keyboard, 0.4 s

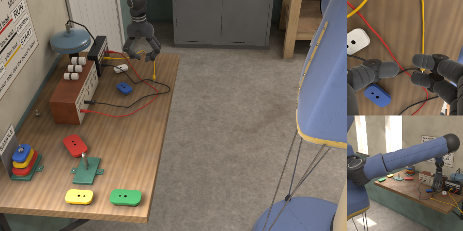R -168 975 1549, 0 100 0, 100 0 -10, 17, tips 0 -20 158, 15 19 160, -15 20 160. Base. Camera 1057, -3 64 77, 100 4 0

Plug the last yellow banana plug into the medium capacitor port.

> d34 f6 s16 q8 x1
